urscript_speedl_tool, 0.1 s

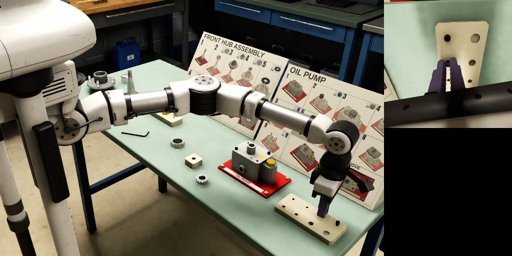R 345 682 735, 0 100 0, -59 0 -81, 9. Base. Camera 717, 0 51 86, 100 -1 0

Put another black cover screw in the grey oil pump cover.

speedl(in_tool([0.000, 0.000, -0.035, 0.00, 0.00, 0.00]), a=5)
rq_move(255)
set_base([0.000, 0.000, 0.00])
